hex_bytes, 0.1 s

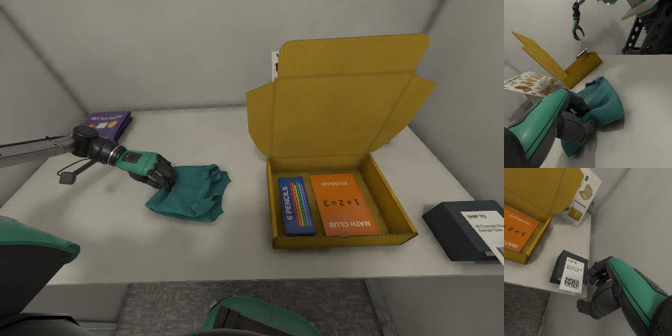R 469 286 62, 0 100 -1, 29 1 96, 39, tips 15 20 124, 21 74 125, 4 74 125, -13 75 122, -28 76 110. L -279 446 316, 33 94 -6, -93 33 14, 3, tips 17 -42 122, 21 -61 126, 4 -59 124, -12 -56 122, -28 -57 109. Base. Head 17 41. Camera 468, -3 76 65, 100 4 0

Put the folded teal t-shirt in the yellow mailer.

8008008008008008009708008008008008008008008008008008008008008008008037C97987DE8087F4FFF800800800800800800800800800800800800800800800800800800800800
